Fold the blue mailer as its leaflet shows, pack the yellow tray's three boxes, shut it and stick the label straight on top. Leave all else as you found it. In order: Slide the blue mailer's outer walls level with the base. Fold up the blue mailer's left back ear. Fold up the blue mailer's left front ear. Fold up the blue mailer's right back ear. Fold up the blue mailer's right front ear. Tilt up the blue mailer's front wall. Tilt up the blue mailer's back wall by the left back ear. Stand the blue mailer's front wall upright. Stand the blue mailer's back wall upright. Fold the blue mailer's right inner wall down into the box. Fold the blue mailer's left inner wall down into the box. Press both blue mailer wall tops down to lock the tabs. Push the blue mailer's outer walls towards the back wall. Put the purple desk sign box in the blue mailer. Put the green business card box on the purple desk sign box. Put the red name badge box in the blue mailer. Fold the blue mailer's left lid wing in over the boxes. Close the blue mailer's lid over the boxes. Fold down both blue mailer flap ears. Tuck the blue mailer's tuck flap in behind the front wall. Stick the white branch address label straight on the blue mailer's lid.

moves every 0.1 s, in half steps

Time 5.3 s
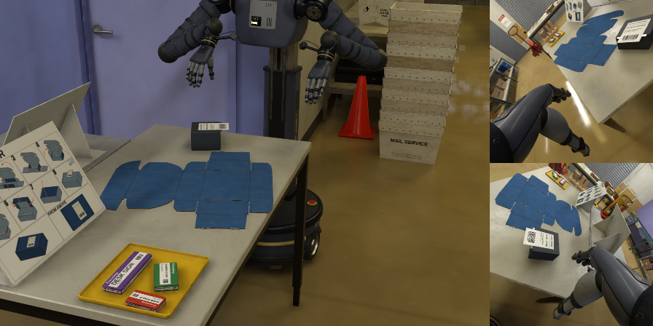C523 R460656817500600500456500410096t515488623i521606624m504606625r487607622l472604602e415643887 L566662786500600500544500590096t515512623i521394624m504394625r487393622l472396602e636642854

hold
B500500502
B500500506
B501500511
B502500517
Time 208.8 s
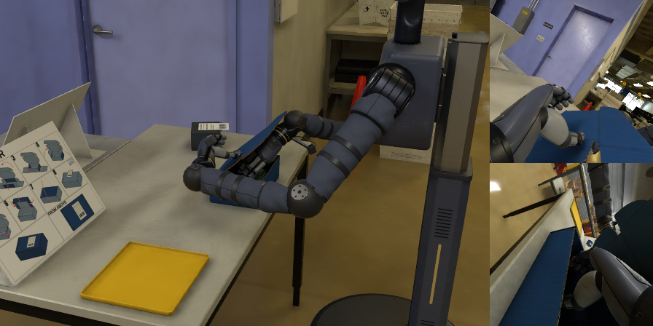C523 R507693671441580507467483407061t515509625i521584625m504584625r487586622l472587609e602680735 L491662652571518567561530427061t514491624i521415625m504415625r487414622l473413609e539661564

L540494491510502534500
Rt517498499 L543504495507506532500
L543514502502510532500t502508500
Rt518498499 L539522512499514532500t503512500
L535528519496518530500t502516500
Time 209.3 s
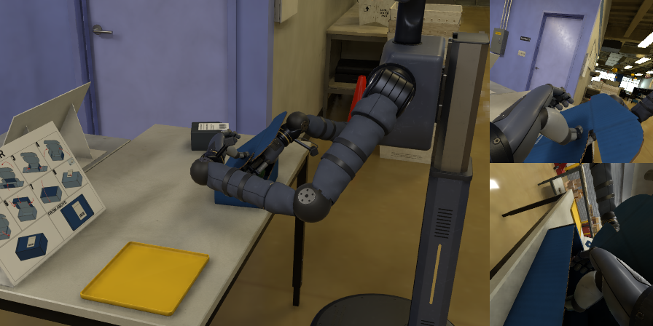C523 R508693671438578507467483407062t513508624i521584625m504584625r487586622l473587609e604681735 L500662650568539562542550424051t518481624i521415625m504415625r487414622l473413609e542662560

L534534525494518529500t501519500
Rt520499500 L525530520496514526500t495519499
L520528514498510515500t491519499
Rt524497501 Lt489521499
Rt525497501 Lt488523499
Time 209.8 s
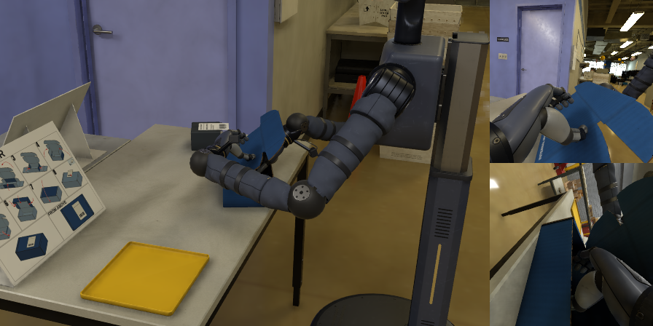C523 R508694671438578507468482407059t508510623i521584625m504584625r487586622l473588609e605681736 L503664652567551554526552419054t525484624i521415625m504415625r487414622l473413609e539661563

Rt526496501 Lt486524499
L508522507501494498500t484525498
Rt527496500l498499500 L497512501500482493500t483525498
Rt528495500 L487504495500470488500t481524497
Rt528495500 L477496488501464487500t480522496
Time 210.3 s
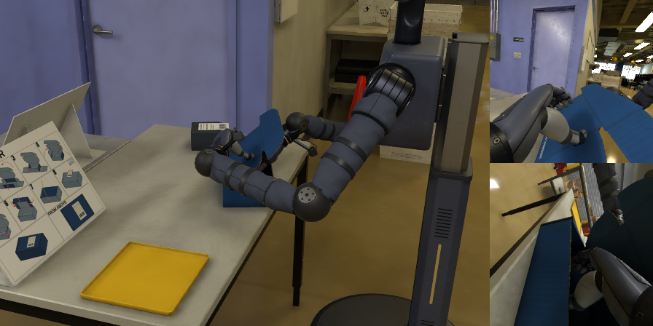C523 R507693671439579507468483407060t511510624i521584625m504584625r487586622l473587609e604681735 L501662652562548563540549423061t517491625i521415625m504415625r487414622l473413609e542661559

Rl498500500 L470490484500464484500t481519495e531494460
Rt526496499l499499501 L468488483501466482500e527490462
R503520499496498491500 L469486482504468481500t496504497
R508522502495486492500t523498499l501500500 L468488479511472478500t500497499
R511522504494474494500t522499499e495482539 L468492476514474476500t504493500
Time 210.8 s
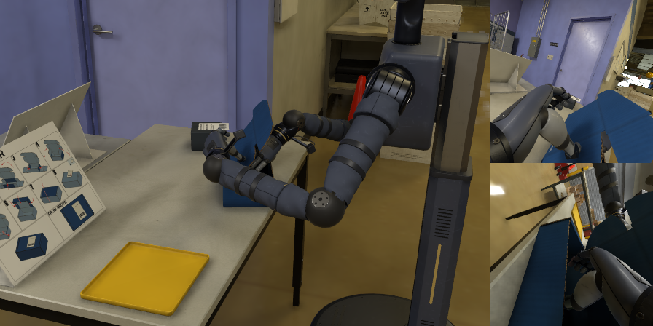C523 R507693671440580504472484406062t514507625i521584625m504584625r487586622l472586610e601679737 L494658648550537578566543438074t502504620i521415625m504415625r487414622l473413609e549660551

R512522507496470495500t521500499 L467496473515476474500t505494501
R510522506496470495500l500501500 L471498471514476476500t506499501
R510522506494470494500t519499499 L478502463516474481500t508495502
R509522505494472494500 L483502458516470489500t508493503
R505526503496482495500t517499499 L489504452514468492500t506492503
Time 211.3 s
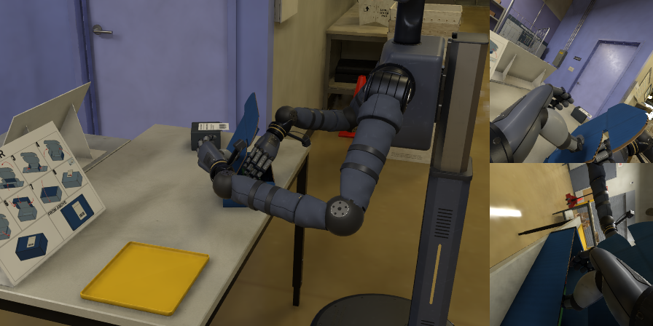C523 R509693671442580488499484401061t517509624i521584625m504584625r487586622l472588609e596672747 L486657638531515594587536466065t513495623i521415625m504415625r487414622l473413609e559663547

R502530504 L493506449513466494500
R501532503t516499500 L496506449515466495500e575532507
R502534501t515498500 L496506451515466495500
L503510453515468498500
L511512453513468501500
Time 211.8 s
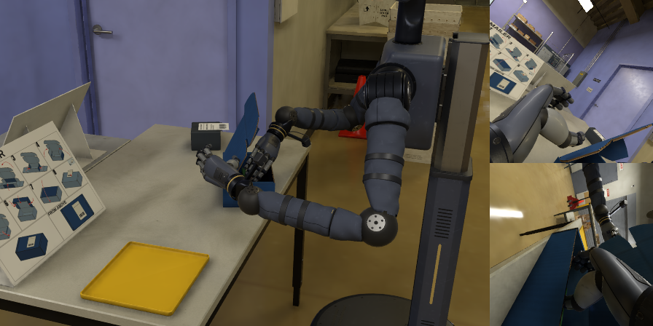C523 R510693671442580488500485401060t514510624i521584625m504584625r487586622l472587609e596671748 L486657625503503600594535496061t515492624i521415625m504415625r487414622l473413609e579671548

Rt517497501 L520512454514466504500e592540548
L523510458511470504500e589540562
Rt516497501 L513508475508482502500e552526545
hold
L493504503
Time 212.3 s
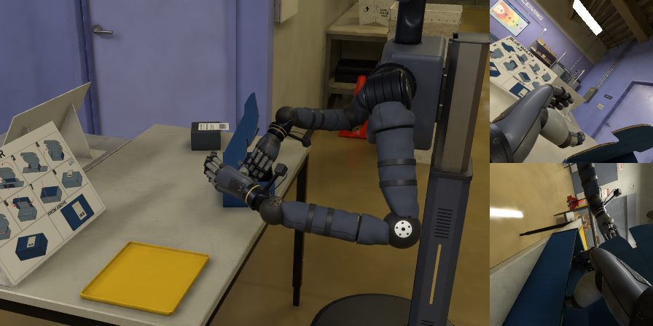C523 R510693671442580488500485401060t514509624i521584625m504584625r487586622l472587609e596671748 L490658616482495598591537519061t515492624i521415625m504415625r487414622l473413609e596678558

R496532502
hold
hold
L492504502
Rt516497500
L492504502
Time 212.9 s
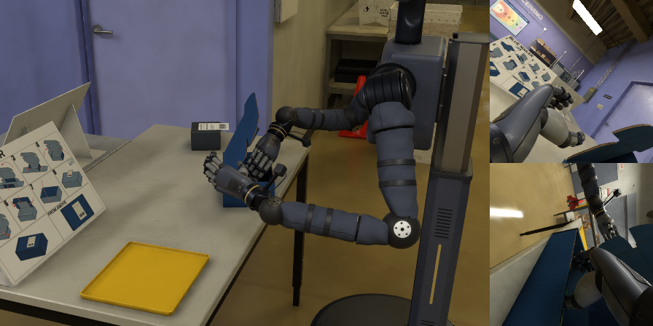C523 R510693671442580488500485401060t513509624i521584625m504584625r487586622l472587609e596671748 L490658616483495598591537518061t515492624i521415625m504415625r487414622l473413609e596678558

hold
hold
L496506502
L508514507511506497500
Rt516496500 L521522512522514494500
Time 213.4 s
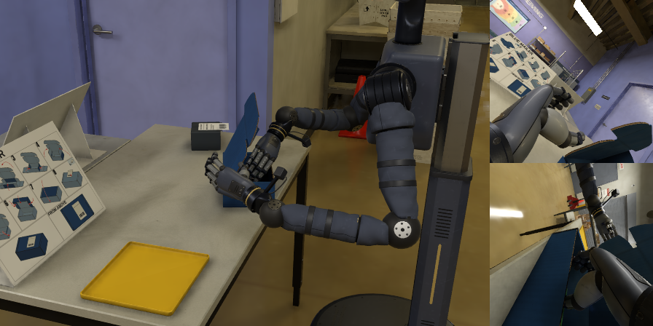C523 R510693671442580488500485401060t513509624i521584625m504584625r487586622l472587609e596671748 L491660617486489598592535517061t515492624i521415625m504415625r487414622l473413609e597679560

L527526514526516495500e518520548
L525528517525516494500e517522554
L514522531519512495500
L503512546511508497500
L495506555
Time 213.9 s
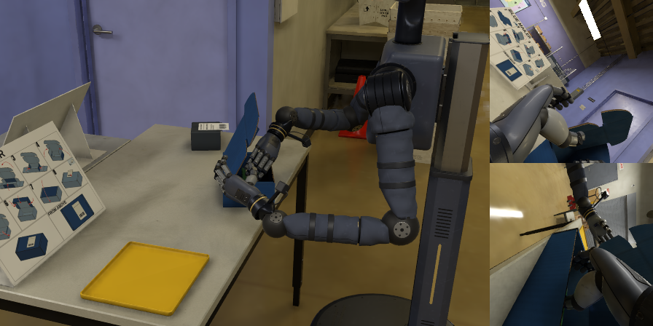C523 R510693671442580488500485401060t513509624i521584625m504584625r487586622l472587609e596671748 L497664625496473596595529513061t515492624i521415625m504415625r487414622l473413609e600684572

L490504559
L488502563
L483498560499500497500
L463492539501500491500e468502499
L442486515500500484500
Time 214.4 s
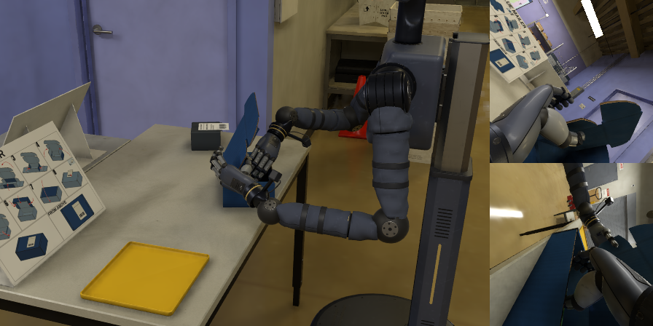C523 R510693671442580488500485401060t513510624i521584625m504584625r487586622l472587609e596671748 L492662638495472596596525513061t515492624i521415625m504415625r487414622l473413609e595686578

Rt516496501 L432488501499500474500
L431492499501498468500
L431502499501498463500
L429510498501500463500t500498500
Rt516496500 L429520498501500463500
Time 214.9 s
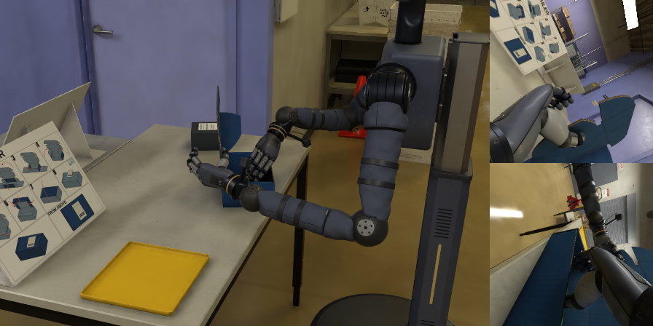C523 R510693671442580488500485401060t513509625i521584625m504584625r487586622l472587609e596671748 L474661638487474596599495512063t515493624i521415625m504415625r487414622l473413609e578680564

L435526496502498466500
L459520499501498479500
L486508501499500495500t499497500
L513496501498500508500
L532488501498500520500t499497500
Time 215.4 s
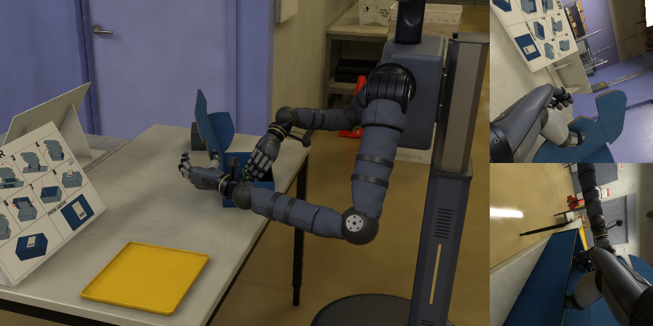C523 R510693671442580488500485401060t513509624i521584625m504584625r487586622l472587609e596671748 L469663637484475596598486513061t515492624i521415625m504415625r487414622l473413609e571676558

L544490500499500525500e553530532
Rt516496500 L547492500499500525500e557528536
L548494498499500525500t500500501
L546498493497500524500t500501500
L531502467500500516500
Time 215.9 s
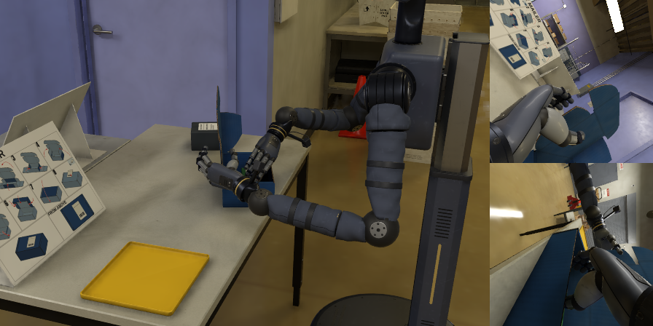C523 R510693671442580488500485401060t512509624i521584625m504584625r487586622l472587609e596671748 L485660635490474596599511513060t515490625i521415625m504415625r487414622l473413609e586683568

L513502438
L504504423
Rt517496500 L502504427
Rt517496500 L498504457e508488475
L494502487e499494486
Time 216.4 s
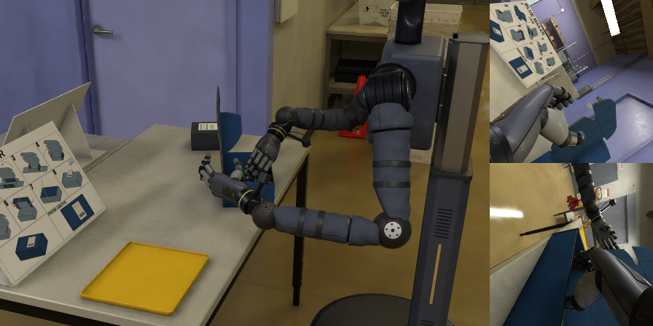C523 R510693671442580488500485401061t512509624i521584625m504584625r487586622l472587609e596671748 L487660619491473596598512513060t515491624i521415625m504415625r487414622l473413609e592680562

Le499500497
hold
L493504503499502497500
L481510500491504492500
L468516499480508486500
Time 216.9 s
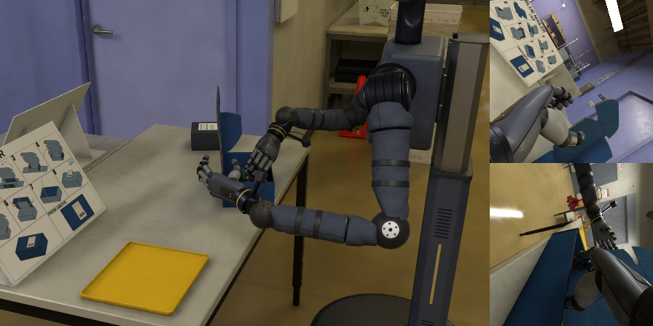C523 R510693671442580488500485401060t512509624i521584625m504584625r487586622l472587609e596671748 L484661619492478597599509510061t515491624i521415625m504415625r487414622l473413609e590679559

Rt518496501 L461520500476510481500
L461520500476510481500
Rt518497501 L462518501476508481500
L460516504480510483500
L458514517487516490500
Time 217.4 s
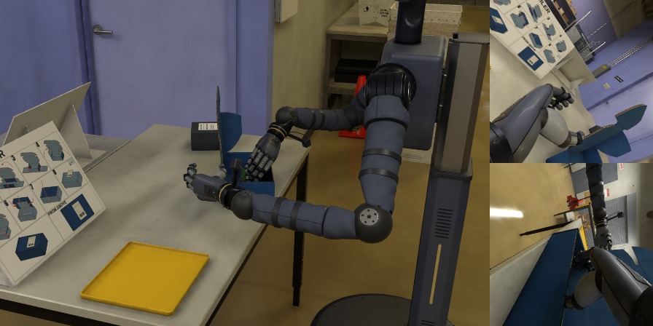C523 R510693671442580488500485401060t512509625i521584625m504584625r487586622l472587609e596671748 L476666620499497600600496501061t515491624i521415625m504415625r487414622l473413609e575665543

L458510531495522497500
L471506548498522499500
Rt518497500 L490504559500518500500
L520500549500516504500
L542498532498516508500e508500498
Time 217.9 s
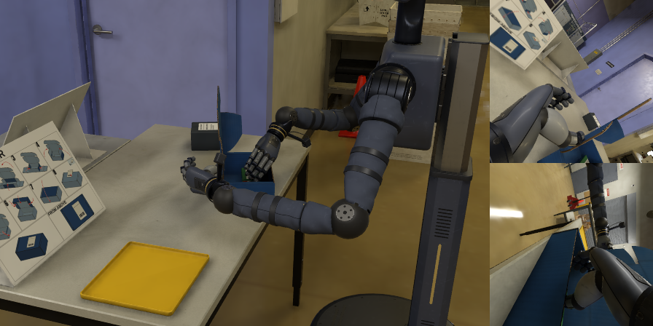C523 R510693671442580488500485401060t512510625i521584625m504584625r487586622l472587609e596671748 L474666631517499598598496483060t515491624i521415625m504415625r487414622l473413609e562666548

L550500525499520509500e511498493
L550500530500524507500t500501500e505502499
L544502540500526504500
L536502549500526504500
Rt519497499 L526504558500524504500
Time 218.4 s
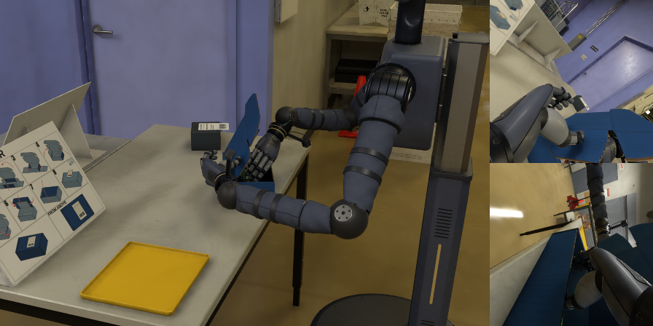C523 R510693671442580488500485401061t512509624i521584625m504584625r487586622l472587609e596671748 L489666641540501592592503460059t515489624i521415625m504415625r487414622l473413609e562666549

L518504560498522503500t500503500
L507504539499514502500t500504500
L501504514
Lt498504500
Rt519496501
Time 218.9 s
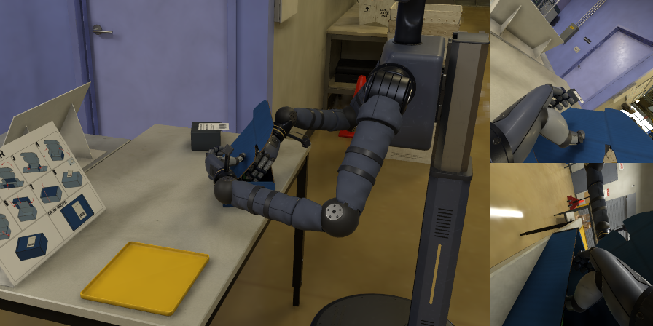C523 R509694671442580488500485401060t513509623i521584625m504584625r487586622l472587609e596671748 L492666648548502588588504452059t516490624i521415625m504415625r487414622l473413609e558668554

L490502497
Rt519497501 L465490472499500502500t498505500
L443480447499498506500
L453480435500494516500t498504500e489480484
L478484431500492528500
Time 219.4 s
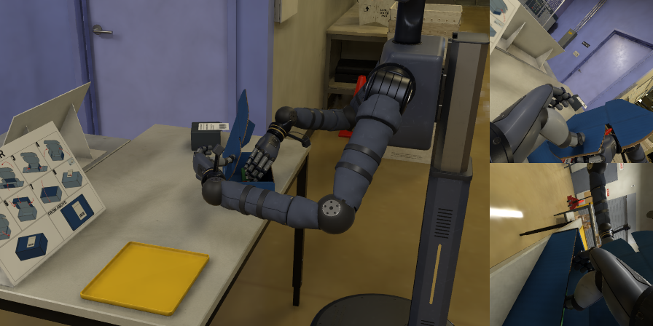C523 R510693671442580488500485401060t513509624i521584625m504584625r487586622l472587609e596671748 L484662636545507589588511455063t514494624i521415625m504415625r487414622l473413609e555665552

L491486429500492535500
L496488432500492535500t500499500
L500494444500494535500t501497500
Rt520497500 L507496460497496536500
L513498475497498536500
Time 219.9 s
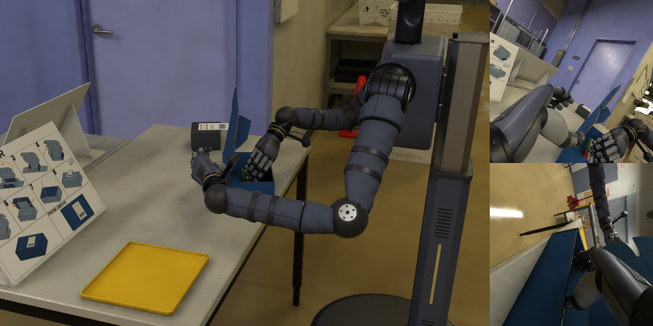C523 R510693671442580488500485401060t513509624i521584625m504584625r487586622l472587609e596671748 L484659622535520591583538460062t515492624i521415625m504415625r487414622l473413609e562665548

L517502482496500535500
L519502488496500535500
L519502488495502536500e517504494
L519502488493502535500
L520502486493500535500
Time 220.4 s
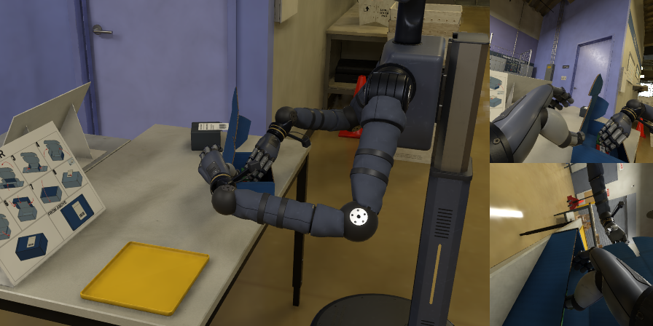C523 R510693671442580488500485401060t513509624i521584625m504584625r487586622l472587609e596671748 L491660617525536590564564457061t515492624i521415625m504415625r487414622l473413609e567667547

L522504487496500535500
L522504490496502535500
L521502489495502536500
L521504489493502535500
L521504492494500534500
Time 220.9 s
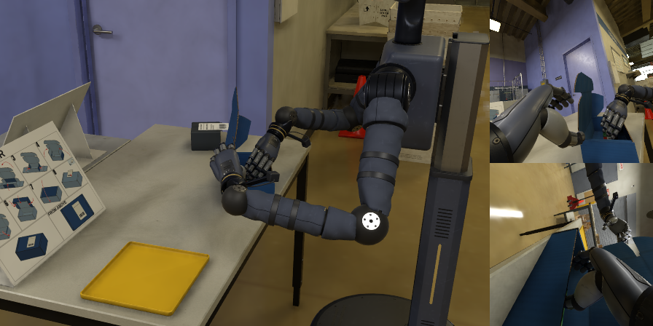C523 R510693671442580488500485401060t513509624i521584625m504584625r487586622l472587609e596671748 L497660613511547588538579453061t515492624i521415625m504415625r487414622l473413609e574669547

L522504494494500534500
L522504499493500535500e525504501
L523506504490498533500
Rt520497500 L523508509488496532500
L522508513487496534500
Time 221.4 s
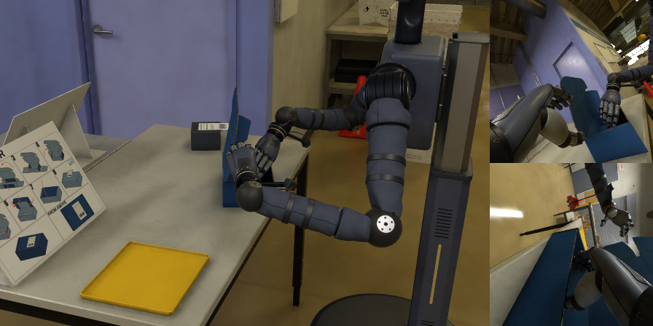C523 R510693671442580488500485401060t513509624i521584625m504584625r487586622l472587609e596671748 L504661613492555583513583446061t515492624i521415625m504415625r487414622l473413609e582671548

Rt521497500 L523508516487496534500
L524508514488496532500
L524508514488496532500
L524508514487496534500
L520508517487496534500
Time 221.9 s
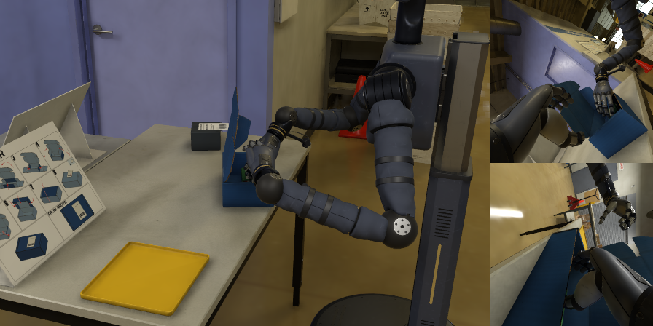C523 R510693671442580488500485401060t513509624i521584625m504584625r487586622l472587609e596671748 L511663617469559575489576436061t515492624i521415625m504415625r487414622l473413609e592673551

L518508517488496532500
L513510524488494532500
L509510528486490531500
L501508533486488531500
L496508537487488530500e524508519
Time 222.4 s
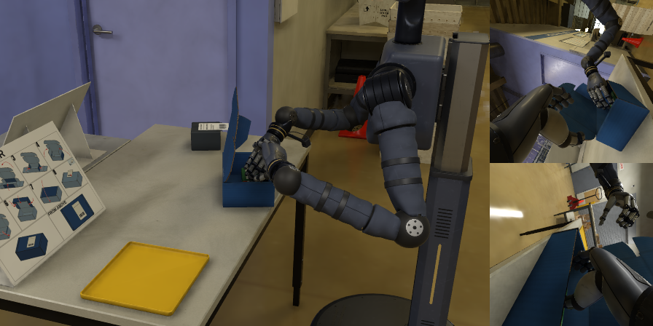C523 R510693671441580488500485401060t513509624i521584625m504584625r487586622l472587609e596671748 L514665623446554564473561426061t515492624i521415625m504415625r487414622l473413609e601676557

L494508538487488530500
L494510534486488527500
L494506522492492518500
hold
hold
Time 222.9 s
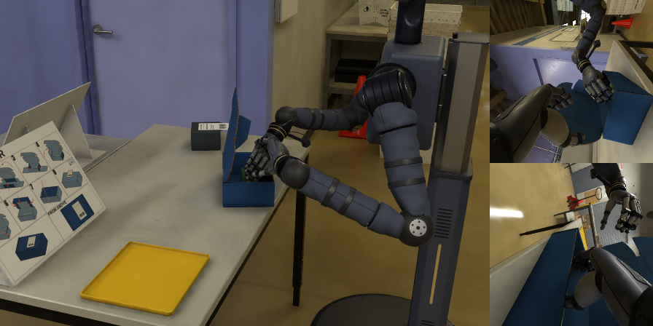C523 R510693671441580488500485401060t513510624i521584625m504584625r487586622l472587609e596671748 L513665629433548556469551419061t515492624i521415625m504415625r487414622l473413609e605678561

hold
hold
L467488504
L440474506
Rt521496500 L430470508
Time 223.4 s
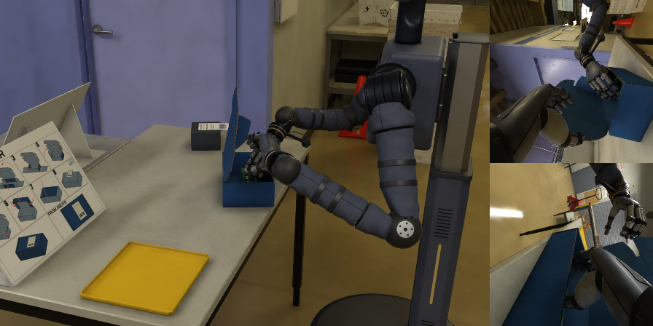C523 R509693671441580488500485401060t513509624i521584625m504584625r487586622l472587609e596671748 L505662630433548556469551420061t515492624i521415625m504415625r487414622l473413609e597679560

L430472508
L427482505
L424494503
L424504503
L424512503
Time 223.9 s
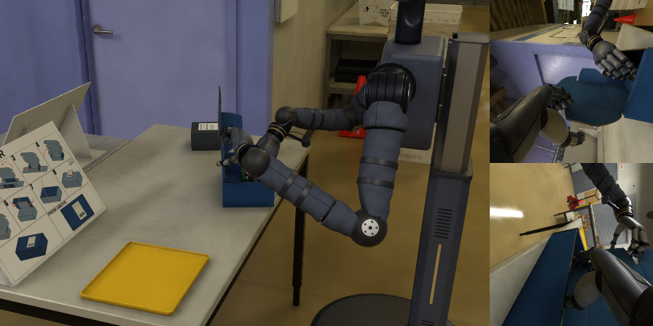C523 R509693671441580488500485401060t513509624i521584625m504584625r487586622l472587609e596671748 L486658631433548557469551420061t515492624i521415625m504415625r487414622l473413609e577678560

Rt520496499 L426520503
L438522507
L481506521
L524488533499500497500
Rt520497500 L543482533499500490500
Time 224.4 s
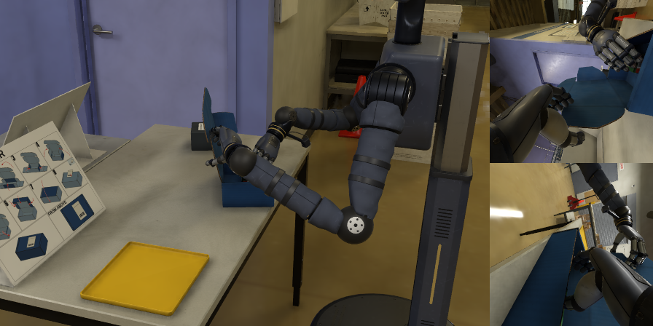C523 R509693671442580488500485401061t513509624i521584625m504584625r487586622l472587609e596671748 L480660635434549557469551420061t515492624i521415625m504415625r487415622l473413609e569678564

L538484527500498481500
L525490517502498473500
L514492511502500469500r501500500
L509492508502502466500t500498500
Rt520498500 L508494507502500466500
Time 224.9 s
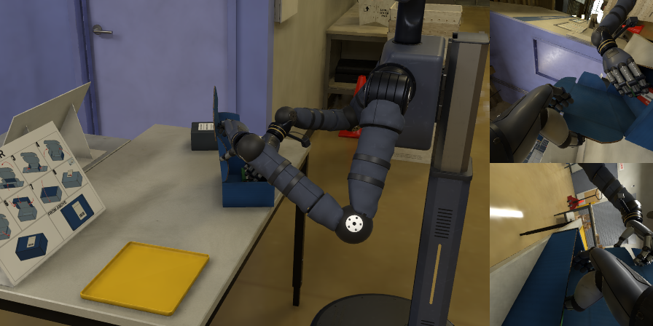C523 R509693671441580488500485401061t513509624i521584625m504584625r487586622l472587609e596671748 L489656639449565557484558420063t514493624i521415625m504415625r488414622l473413609e568676560

L507496509502500466500t501497500
L506496513502500466500t501496500
L505496515502500466500t502496500r499500500l499500500
Rt520498501 L504496516502500466500e476494505
L504498521502500466500
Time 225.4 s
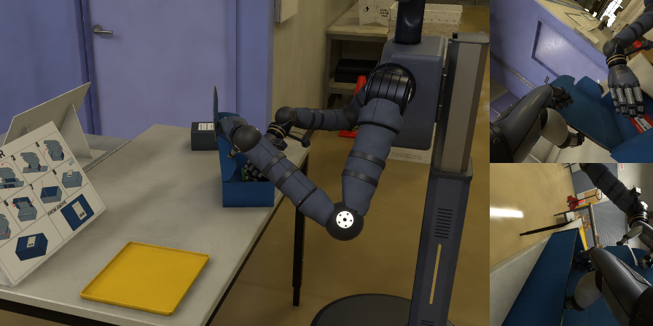C523 R509693671441580488500485401061t513509624i521584625m504584625r487586622l472587609e596671748 L492655641469575558501561421062t513493624i521415625m504415625r487414622l473413609e562673559

L504498525502500466500t503496500
L503500530500500465500t503495500
L502500532501500468500l498500500
L498502522501500479500t504495500
L497502510
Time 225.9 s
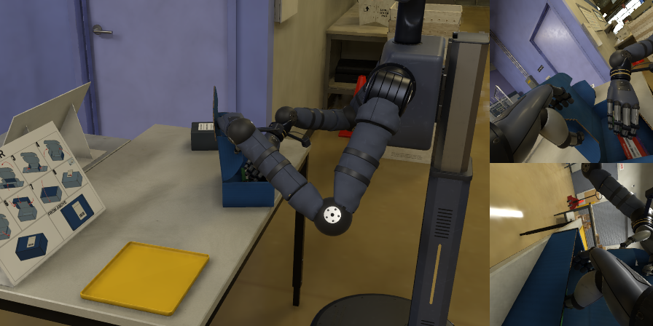C523 R509693671441580488500485401060t513509625i521584625m504584625r487586622l472587609e596671748 L495655648490580559517559421061t514491624i521415625m504415625r487415622l472413609e555672562

Ll499499499
hold
Rt520498499 L496502507502498501500t503497501
L503504527503500511500
L508504545505500524500
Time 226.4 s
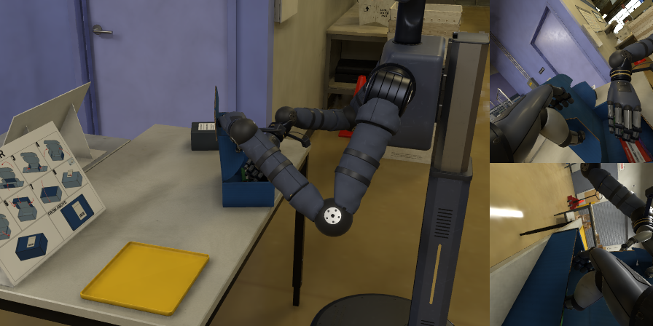C523 R509693671441580488500485401060t513509624i521584625m504584625r487586622l472587609e596671748 L496655651486579560514561422060t517490625i521415625m504415625r487415622l472412608e556673563

L508506545505500531500t502498500l500500501
L503508534507502532500t501498500l501501501
L498508527507502532500t500498500l501501501
Rt520497500 L497510524506504534500
L496512523506506534500
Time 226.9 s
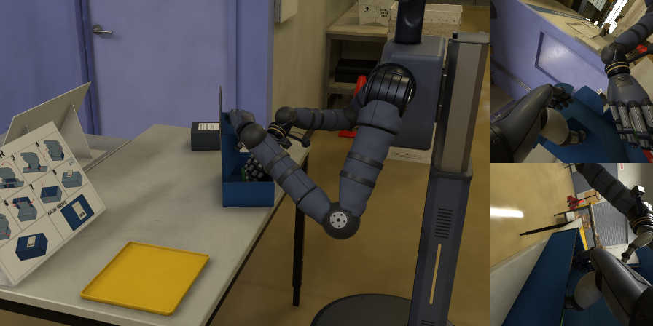C523 R509693671441580488500485401060t513509624i521584625m504584625r487586622l472587609e596671748 L497655659464567565492567426061t517491625i521415625m504415625r487415622l472413609e562677568

L492512521507506532500t499497500
L489514519504504533500
L488514516504504533500e515514523
L486516515504506533500t498499499
L485516514503506530500
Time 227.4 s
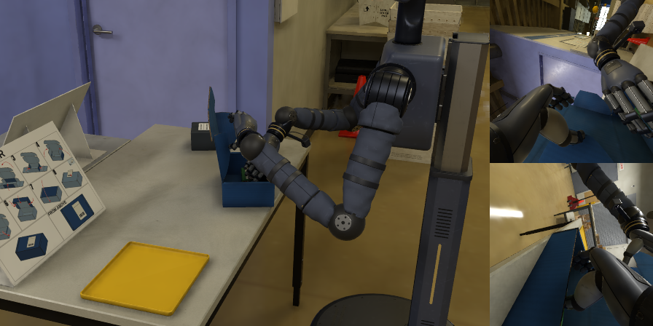C523 R509693671441580488500485401060t513509624i521584625m504584625r487586622l472587609e596671748 L494658664449551569468564430059t516489624i521415625m504415625r487415622l472413610e566681572

L489510510502504520500
L495504501500502504500t499500500
L505496487499500486500t499500500
L515490474500498472500t499501500
L516490465502500466500
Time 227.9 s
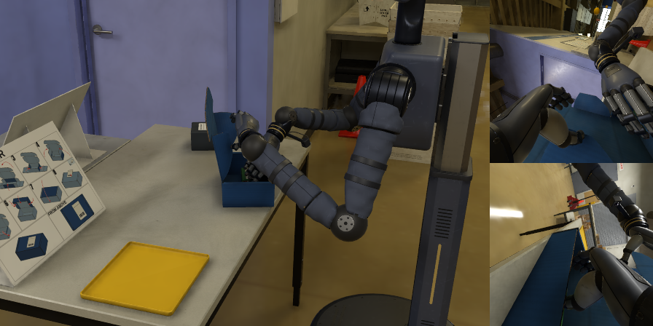C523 R509693671441580488500485401060t513510624i521584625m504584625r487586622l472587609e596671748 L496657661451553570471565430059t515489624i521415625m504415625r487415622l472413610e567681571

L512492461502502466500t499502500
Rt520498501 L505492452504502465500
L500494444509502466500t499502500
L499496434510506467500
L502498427513508470500t500500501
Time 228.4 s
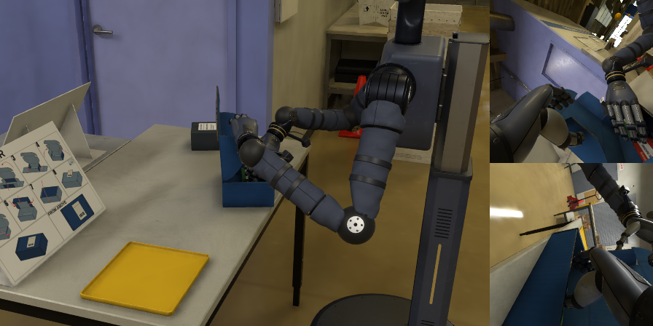C523 R509693671441580488500485401060t513510625i521584625m504584625r487586622l472587609e596671748 L500654645474561575493576436061t514492624i521415625m504415625r487415622l472413610e569677561

L503502420516508470500t501500500
L505504421516508470500
Rt520497499 L499506432514506469500
L491506446512504468500
L483508455510504467500
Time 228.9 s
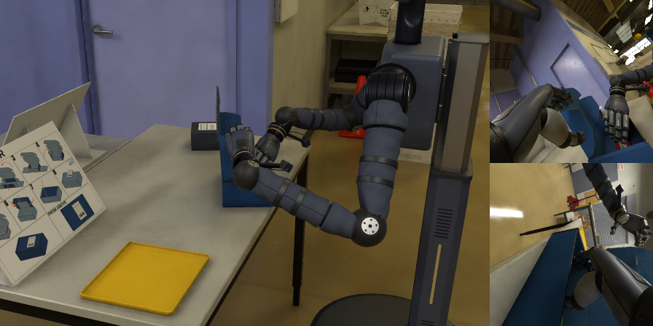C523 R509693671441580488500485401060t513509624i521584625m504584625r487586622l472587609e596671748 L501654627494554584513584447061t515491624i521415625m504415625r487415622l472413610e575675555

L479508462509502466500
L478508463509500466500
L478508463508500467500
Rt520497500 L478508463509502468500
L478506466509502468500
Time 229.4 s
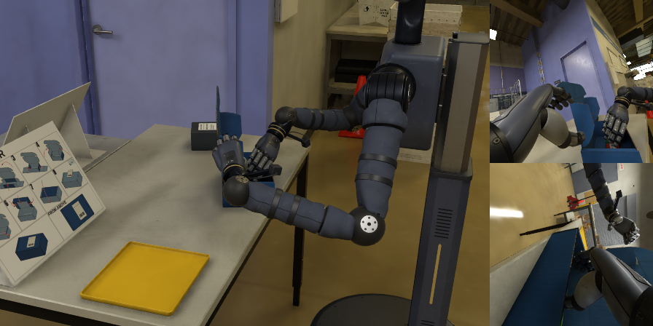C523 R509693671441580488500485401060t513509624i521584625m504584625r487586622l472587609e596671748 L497656616511546588537580454061t515491624i521415625m504415625r487415622l472413610e573673552

L485506482505500480500
L491504495
hold
hold
L490508506502500485500
L485512510506498471500
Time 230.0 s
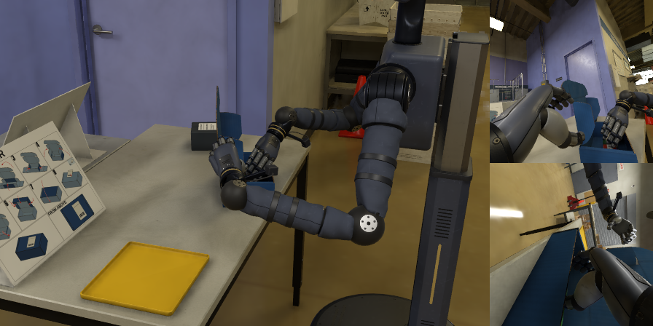C523 R509693671441580488500485401060t513509624i521584625m504584625r487586622l472587609e596671748 L496656615515543589545577455061t515491624i521415625m504415625r487415622l472413610e573672551

L482514510507496465500
L483514509507496465500
L483514509507498465500
L483514509507498465500e499492490
L483514509504496465500e500492488
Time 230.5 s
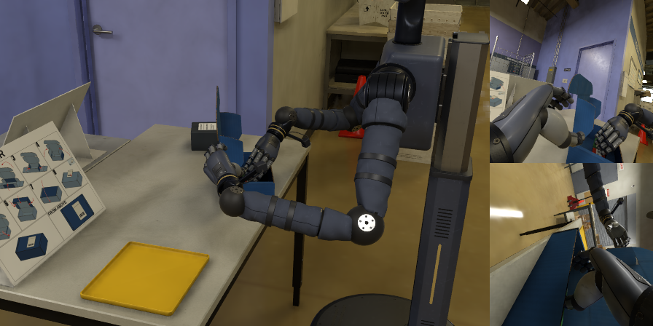C523 R509693671441580488500485401060t513509624i521584625m504584625r487586622l472587609e596671748 L493658617525530592569561462061t515491624i521415625m504415625r487415622l472413610e572671551

L483514509504496465500e501494494
L485514510507498465500e500496496
L485514510507498465500
L486516515504496465500
L485514517504496465500
